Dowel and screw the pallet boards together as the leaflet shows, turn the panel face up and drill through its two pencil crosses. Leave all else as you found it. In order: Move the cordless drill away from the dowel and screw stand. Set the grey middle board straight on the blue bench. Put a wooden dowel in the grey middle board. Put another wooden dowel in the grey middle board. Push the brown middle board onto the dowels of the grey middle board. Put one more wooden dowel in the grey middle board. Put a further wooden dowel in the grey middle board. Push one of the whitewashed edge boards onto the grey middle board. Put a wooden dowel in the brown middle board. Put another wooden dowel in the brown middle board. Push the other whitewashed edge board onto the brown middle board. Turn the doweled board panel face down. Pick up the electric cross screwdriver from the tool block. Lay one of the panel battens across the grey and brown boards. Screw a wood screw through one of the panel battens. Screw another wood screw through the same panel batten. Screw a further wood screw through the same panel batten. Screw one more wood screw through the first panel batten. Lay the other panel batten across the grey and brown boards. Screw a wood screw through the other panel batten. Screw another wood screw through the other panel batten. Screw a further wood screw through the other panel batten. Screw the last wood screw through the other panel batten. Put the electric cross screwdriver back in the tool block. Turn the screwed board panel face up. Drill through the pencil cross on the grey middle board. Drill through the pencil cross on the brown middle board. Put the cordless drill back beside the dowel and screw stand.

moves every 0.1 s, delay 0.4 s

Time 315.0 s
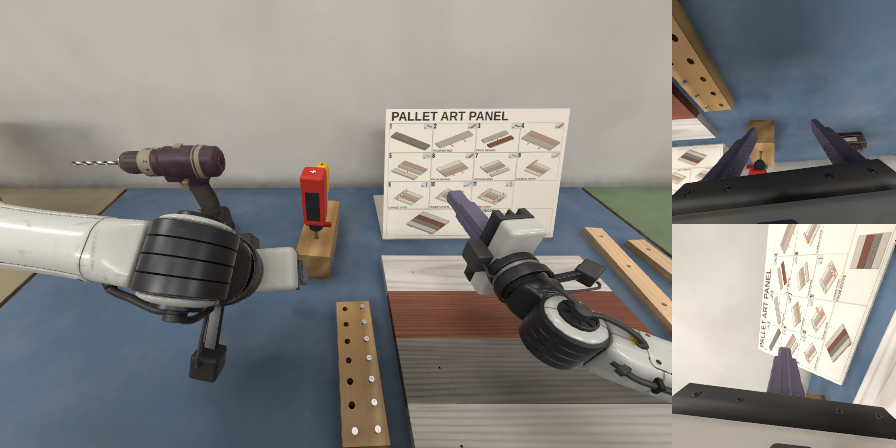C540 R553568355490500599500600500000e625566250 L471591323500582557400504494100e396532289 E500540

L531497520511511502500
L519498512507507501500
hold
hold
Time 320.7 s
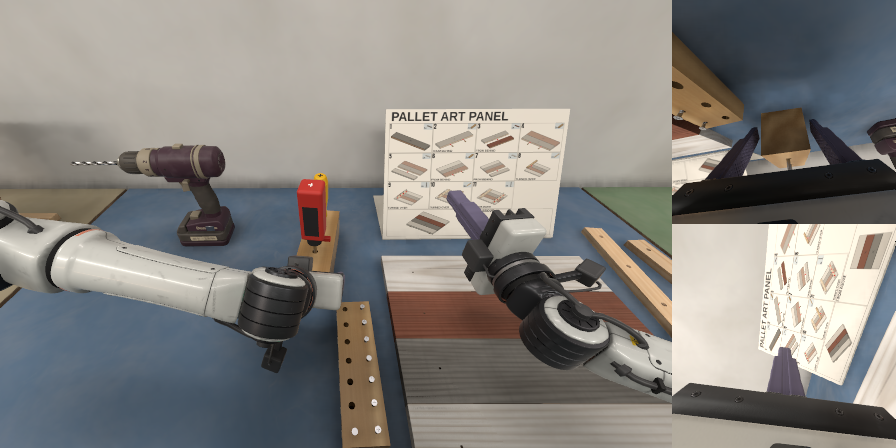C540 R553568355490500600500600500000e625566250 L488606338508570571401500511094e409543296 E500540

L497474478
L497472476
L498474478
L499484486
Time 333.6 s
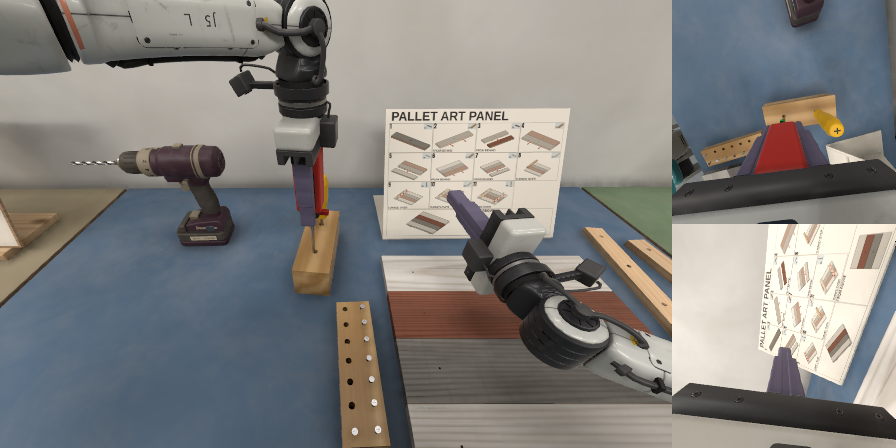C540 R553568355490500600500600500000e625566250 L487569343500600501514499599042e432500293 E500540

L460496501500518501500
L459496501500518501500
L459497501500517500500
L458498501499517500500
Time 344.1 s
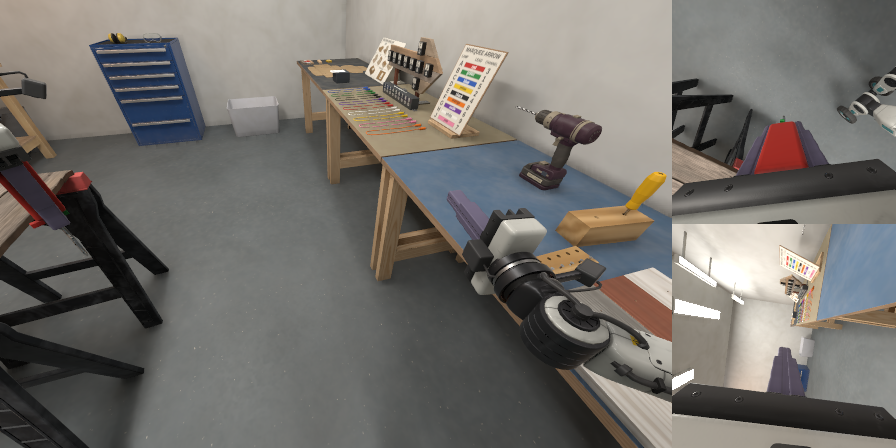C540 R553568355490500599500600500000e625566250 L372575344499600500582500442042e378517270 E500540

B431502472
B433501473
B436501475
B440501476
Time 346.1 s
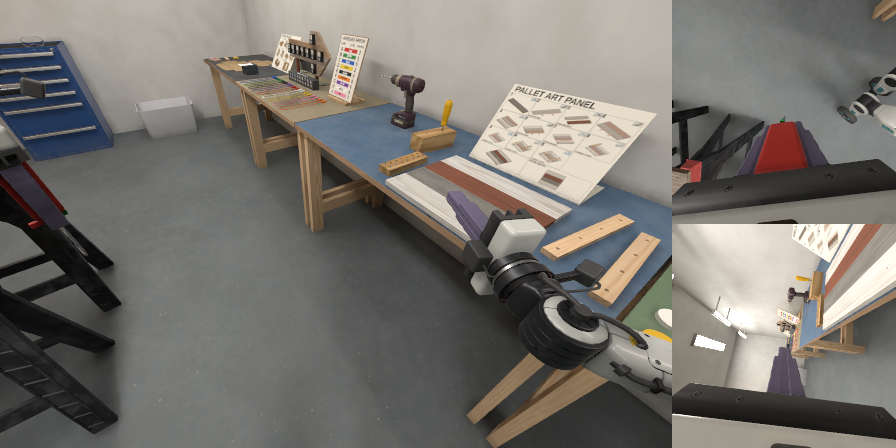C540 R553568355490500600500600500000e625567250 L372575345500600501582501442042e378517270 E500540

L501500501 B550498448
L502499501 B556497443
R501501500 B560497438
B563496434
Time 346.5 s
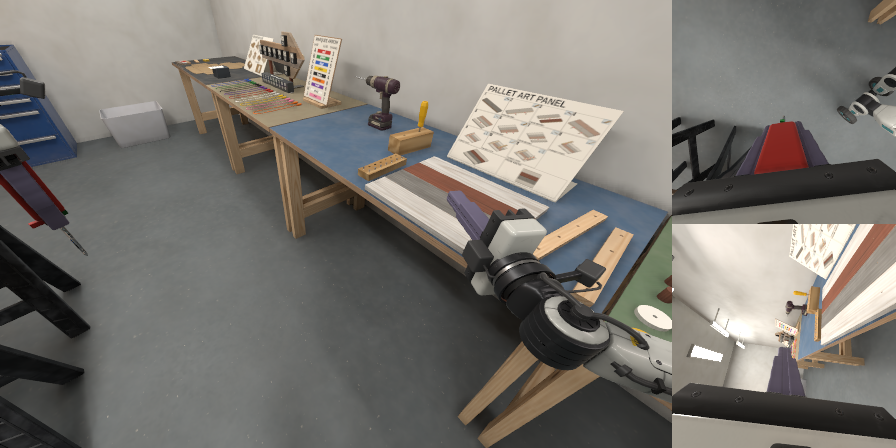C540 R553568355490500600500600500000e625566250 L372575345500600501582501442042e378517270 E500540

B566495431
R501500500 L501498500 B568495429
B569496428
B569496429
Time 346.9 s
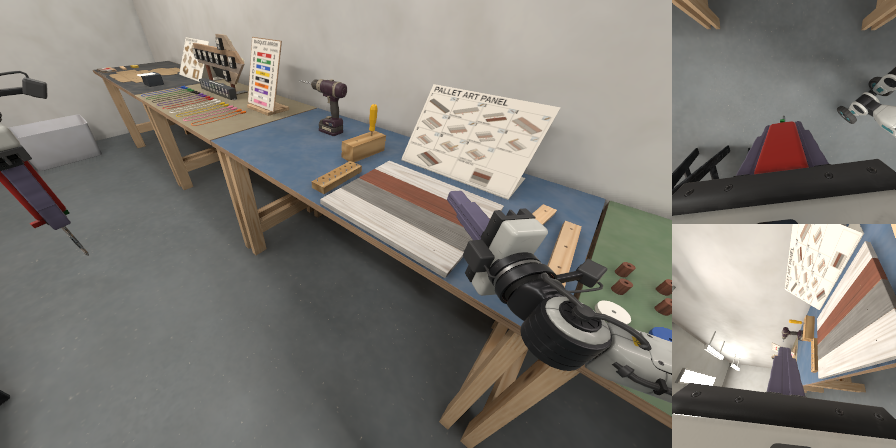C540 R554568355490500600500600500000e626566250 L372575345500600500582500442042e379517270 E500540

B567495430
B564495433
B561496436
B557497441
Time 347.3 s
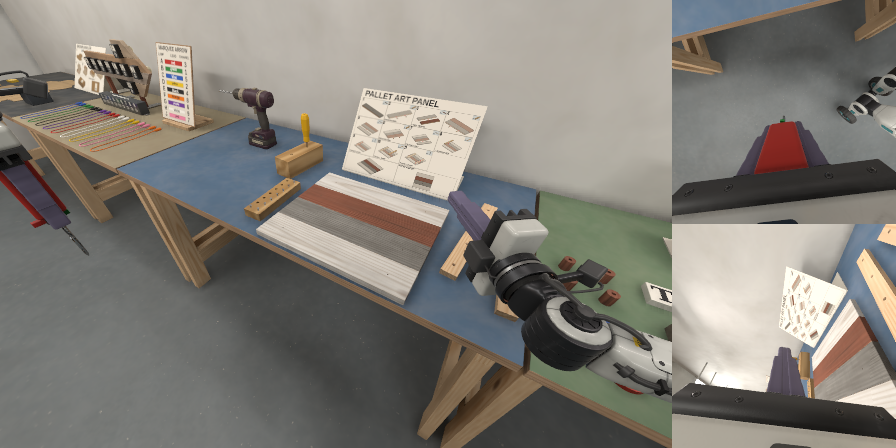C540 R554568354490500599500600500000e626566249 L372575345500600500582500442042e379517270 E500540

B552498446
L500498499 B546498452
R500499499 B539499459
B532499467
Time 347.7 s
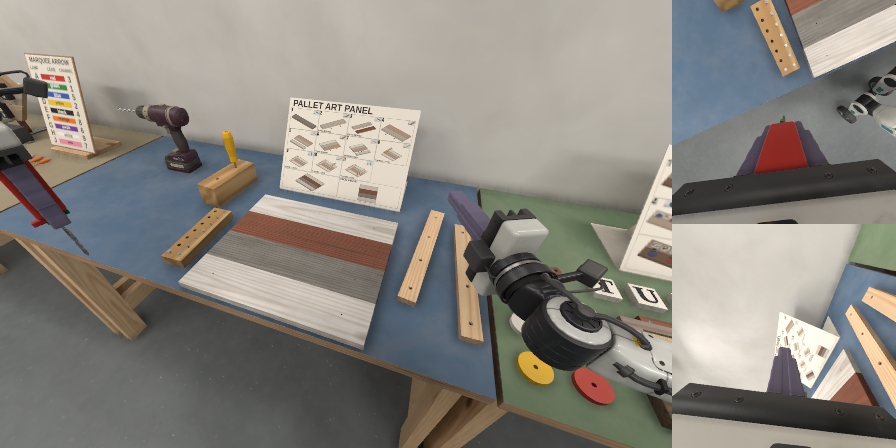C540 R554568354490500599500600500000e625566249 L372575345500600500582500442042e379517270 E500540

R499499499 L499498498 B525499474
B517500483
R499499500 L499498498 B508500492
hold
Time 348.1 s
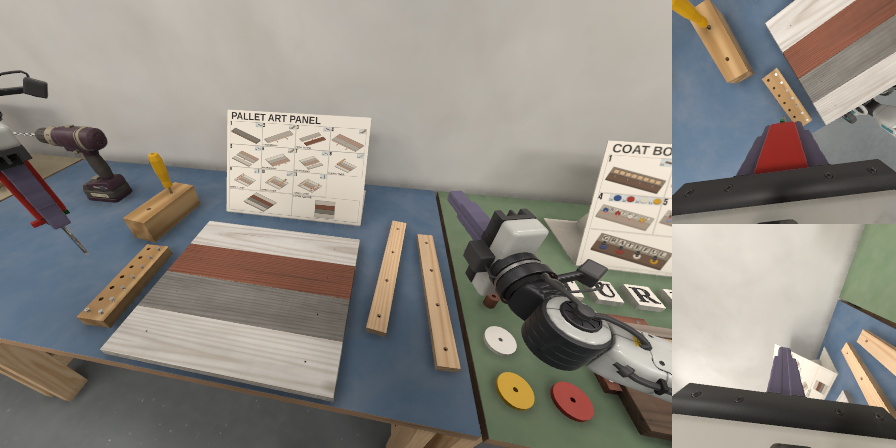C540 R554568354490500599500600500000e626566249 L372575345499600500582500442042e379517274 E500540

hold
hold
hold
hold
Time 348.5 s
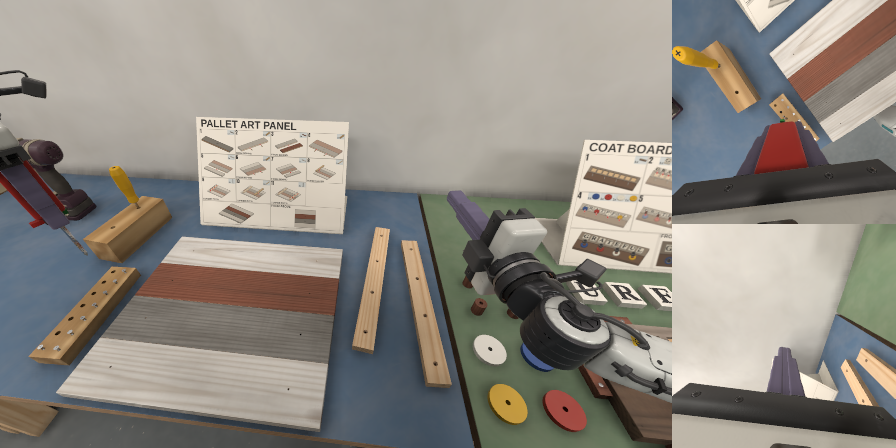C540 R553568355490500599500600500000e625566249 L372575344499600500582500442042e378517270 E500540

hold
R494506499495496496540
R488513499490492492540
R486515498489491490540
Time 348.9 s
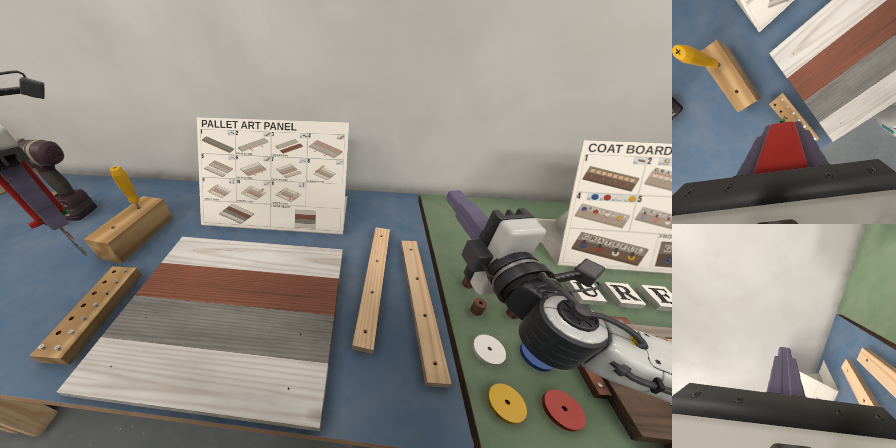C540 R553568355490500600500600500000e625567250 L372575344500600500582501442042e378517270 E500540

R487515497489490490540
R488515497488490490540
R488515497488491490534
R488514496488491490500
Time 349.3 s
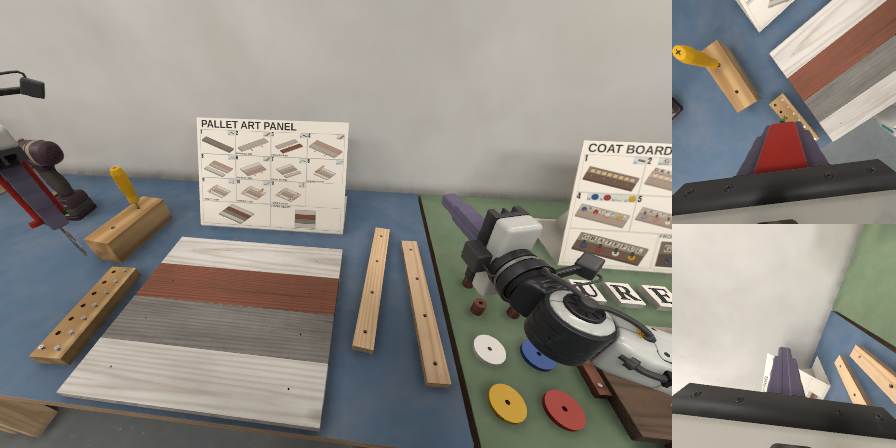C540 R551571355484508598506600493000e626564250 L372575344500600500582501442042e378517270 E500540

R488514496488491491500
R488513495488491491500
R489513495488491490500
R490513494489491490500
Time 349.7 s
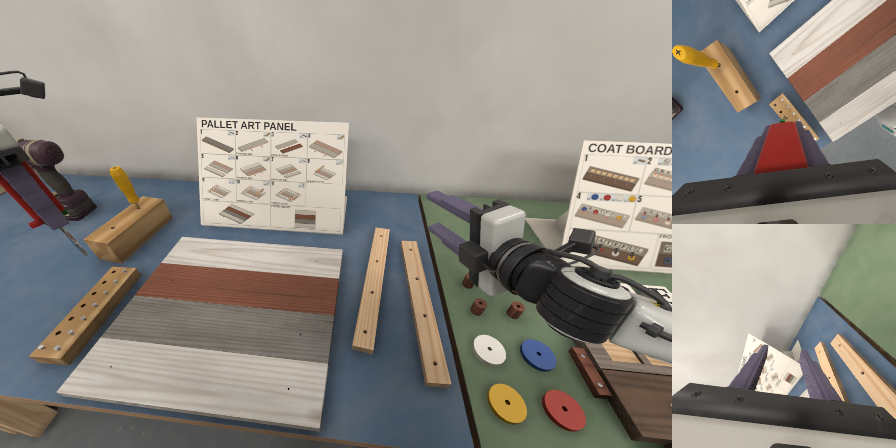C540 R545577354475526593522596480059e627558253 L372575344499600500582501442042e378517270 E500540

R490513493488491490500
R490512494488491490500
R490512493488491490500
R490512492488491490500
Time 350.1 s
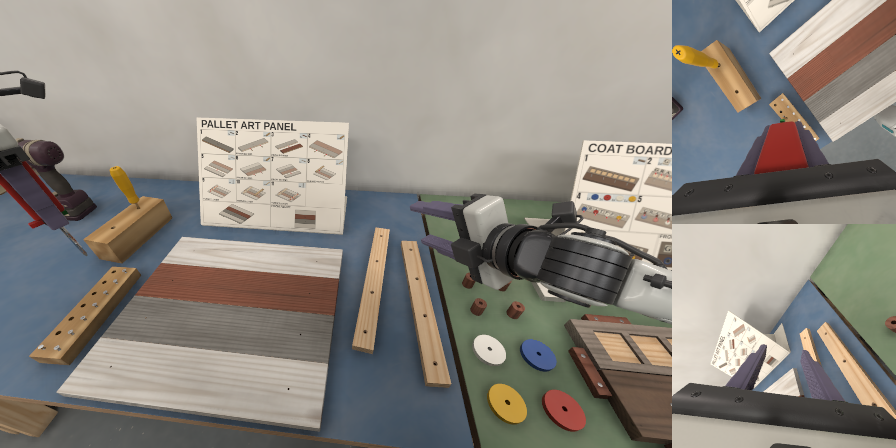C540 R540582352468546583539586467064e626553258 L372575344499600500582501442042e378517270 E500540

R490511492488491490500
R490511492488492490500
R490511491488492490500
R490511491489491490500
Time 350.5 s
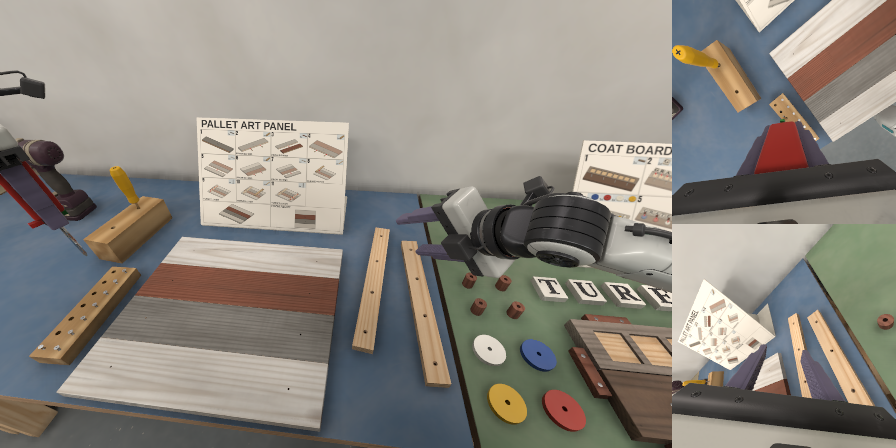C540 R535589349466567566558570459064e623549266 L372575344499600500582501442042e378517270 E500540

R490511491489491490500
R490512491489492490500
R489512492488492490500
R489511492489491490500
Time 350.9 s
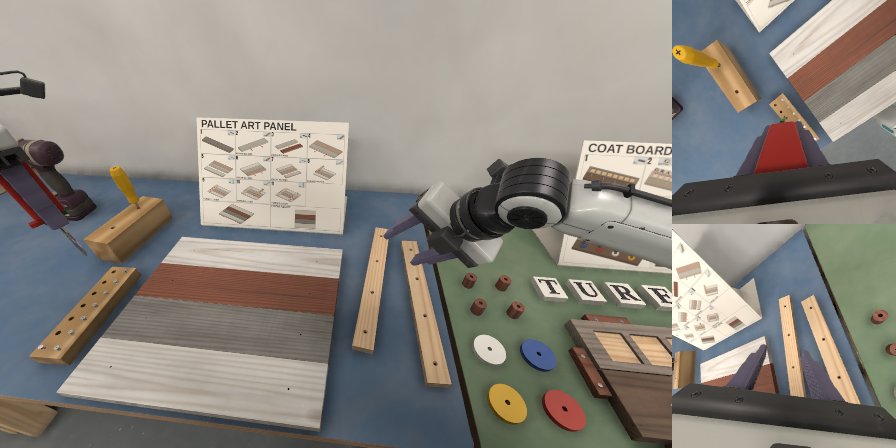C540 R531594345470582548574552456064e616546275 L372575344499600500582501442042e378517270 E500540

R488512491489491490500e470493521
R488512491489491490500
R488512491489491490500
R489512491489491490500
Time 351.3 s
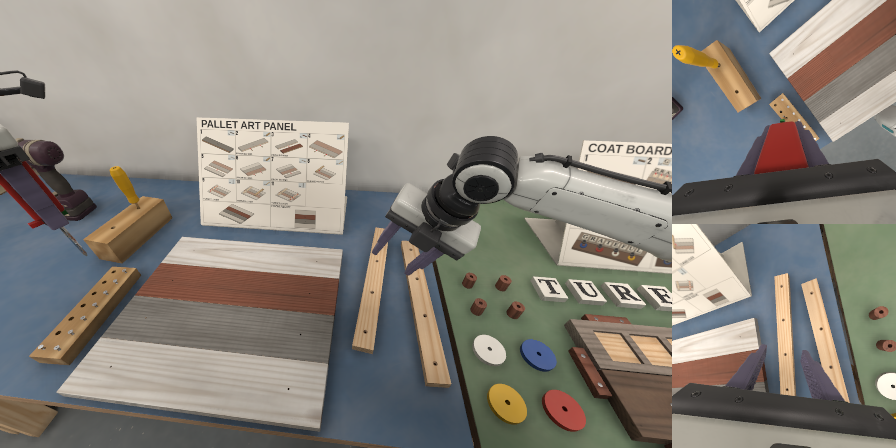C540 R526599341479593529586532460064e605544285 L372575344499600500582501442042e378517270 E500540

R489510492490492490500
R493506496494495494500
hold
hold
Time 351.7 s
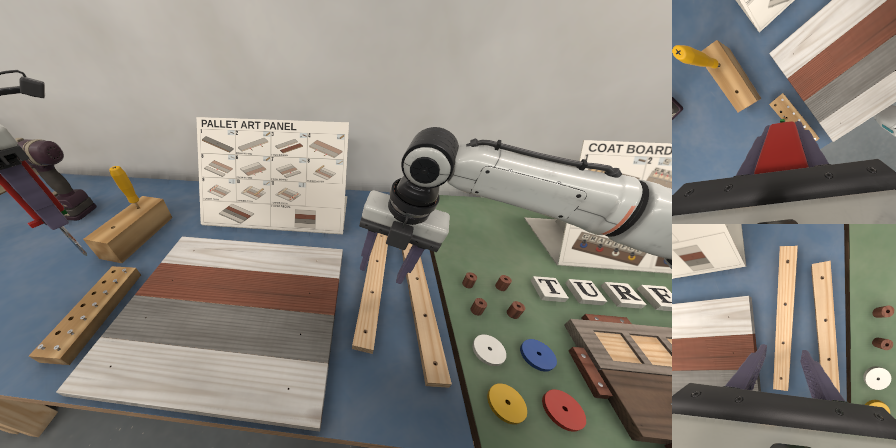C540 R521604338491599510594512469064e592542294 L372575344499600500582501442042e378517270 E500540

hold
hold
hold
hold
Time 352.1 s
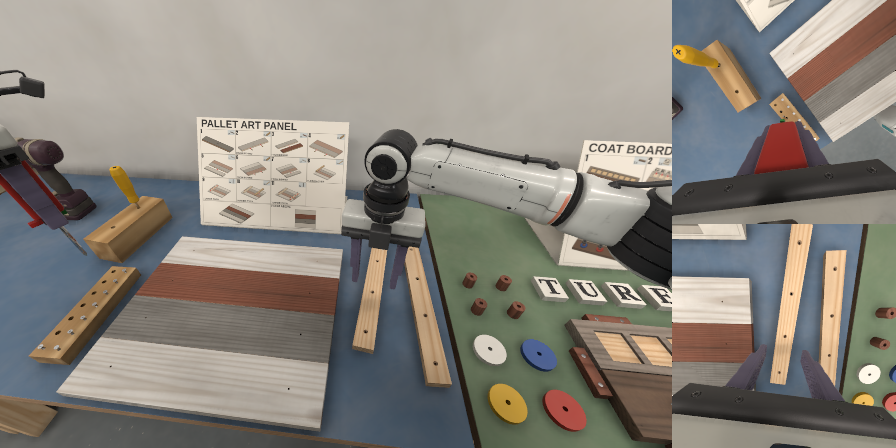C540 R518607335500600499597500476064e583542297 L372575344500600500582500442042e378517270 E500540

R503511514
R506523528
R507527530
R506524526501500500500
R505521517
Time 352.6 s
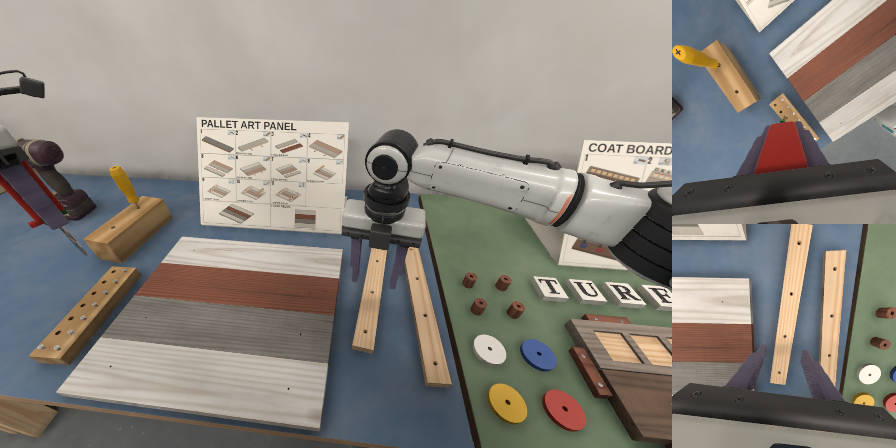C540 R518607336500600500597500476064e583542297 L372575344500600500582501442042e378517270 E500540

R502519509
R501517504
R500513502
R500507500
